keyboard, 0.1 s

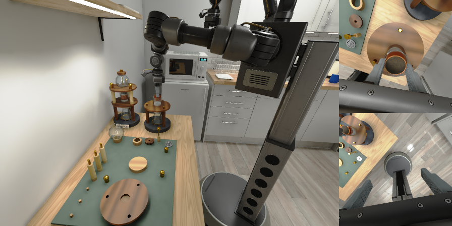R 241 35 995, 0 100 0, 61 0 79, 110. L -66 353 922, 0 100 0, -12 0 99, 46. Base. Camera 1361, 2 47 88, 100 -3 0

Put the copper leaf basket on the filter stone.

L> x4
